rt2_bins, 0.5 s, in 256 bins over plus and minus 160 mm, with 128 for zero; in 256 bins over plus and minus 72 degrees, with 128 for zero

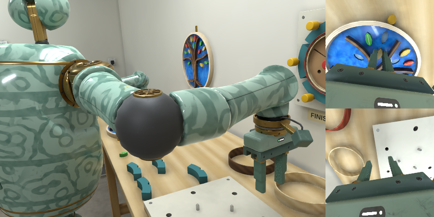R 232 -602 99, 1 -1 -100, -93 38 -1, 48. L 606 167 23, 1 1 -100, 36 -93 0, 15. Base. Camera -279 -763 416, 72 64 -26, 65 -76 -8

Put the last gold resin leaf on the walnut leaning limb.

0 128 128 128 128 128 128 144 129 128 130 128 128 128 186 128 128 128
